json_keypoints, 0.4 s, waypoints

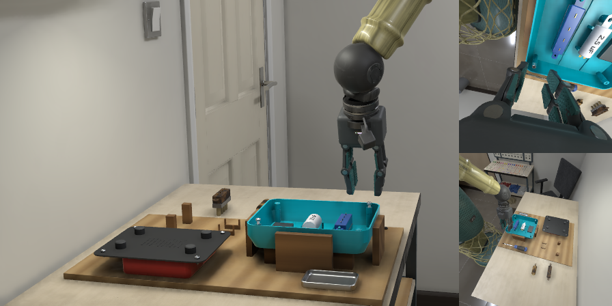R 502 -29 989, -2 -31 -95, 100 -9 1, 38. Base. Camera 395 1362 1339, 25 -95 -20, -97 -25 -4
{"arm": {"points": [505.0, 8.2, 1102.9, 473.1, -25.8, 988.6, 531.3, -31.2, 988.9]}, "base": [0.0, 0.0, 0.000]}

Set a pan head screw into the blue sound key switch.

{"arm": {"points": [499.8, 5.8, 1099.5, 466.5, -32.0, 986.7, 524.7, -37.7, 986.6]}, "base": [0.5, 0.1, 0.000]}
